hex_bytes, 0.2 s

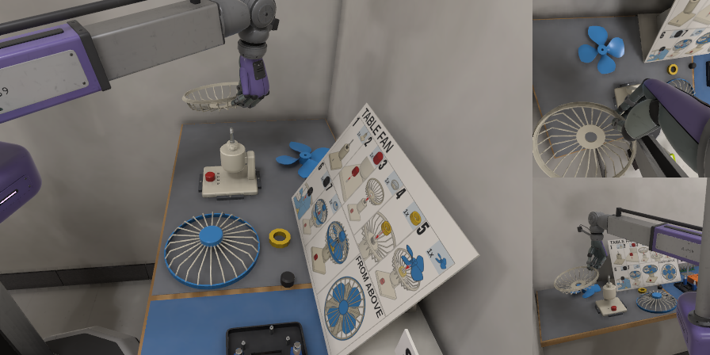R -57 385 838, -52 71 48, 51 70 -50, 1, tips 16 37 121, 20 54 121, 5 52 122, -12 53 119, -28 55 107. Camera 596, 1 61 79, 100 -1 0

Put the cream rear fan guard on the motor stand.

6A687668B8398C88E3FFF800800800800800800800800800800800800800800800
